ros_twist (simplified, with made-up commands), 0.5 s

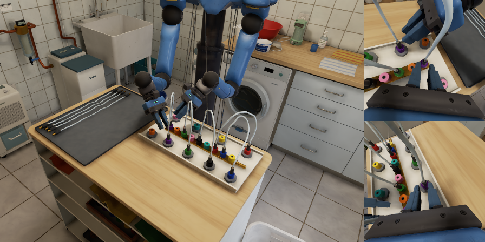R 647 -124 99, 45 54 -71, 76 -65 -1, 21. L 549 -79 99, 38 -58 -72, -83 -55 0, 21. Base. Camera 1554 90 820, -79 -12 -60, -18 98 5

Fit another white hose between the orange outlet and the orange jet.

right_twist: {linear: {x: 0.005, y: -0.166, z: -0.011}, angular: {x: -0.58, y: -0.23, z: 0.43}}
right_gripper: {position: 0.021}
left_twist: {linear: {x: -0.035, y: -0.020, z: 0.002}, angular: {x: 0.00, y: 0.01, z: -0.21}}
left_gripper: {position: 0.021}
cmd_vel: {linear: {x: 0.000, y: 0.000}, angular: {z: 0.000}}
